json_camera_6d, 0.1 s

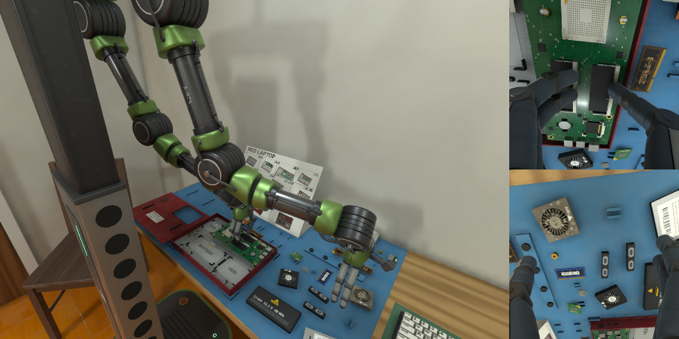R 261 305 648, 0 91 41, -67 31 -68, 126, tips 0 -75 146, 12 74 147, -12 74 147. L -40 247 909, 0 91 41, 67 -30 68, 33, tips 0 24 144, 12 -25 147, -12 -25 147. Base. Camera 652, 0 -91 -41
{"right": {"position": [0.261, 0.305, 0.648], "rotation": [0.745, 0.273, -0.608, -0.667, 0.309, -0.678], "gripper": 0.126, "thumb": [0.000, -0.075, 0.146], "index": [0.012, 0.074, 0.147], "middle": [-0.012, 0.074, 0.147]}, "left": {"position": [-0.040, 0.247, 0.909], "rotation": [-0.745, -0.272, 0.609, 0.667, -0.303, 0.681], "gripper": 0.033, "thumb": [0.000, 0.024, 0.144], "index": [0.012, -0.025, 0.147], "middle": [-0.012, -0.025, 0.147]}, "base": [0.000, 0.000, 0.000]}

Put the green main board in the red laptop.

{"right": {"position": [0.261, 0.304, 0.648], "rotation": [0.745, 0.273, -0.609, -0.667, 0.309, -0.678], "gripper": 0.126, "thumb": [0.000, -0.075, 0.146], "index": [0.012, 0.074, 0.147], "middle": [-0.012, 0.074, 0.147]}, "left": {"position": [-0.041, 0.251, 0.912], "rotation": [-0.745, -0.262, 0.613, 0.667, -0.286, 0.688], "gripper": 0.018, "thumb": [0.000, 0.007, 0.138], "index": [0.012, -0.010, 0.142], "middle": [-0.012, -0.010, 0.142]}, "base": [0.000, 0.000, 0.000]}
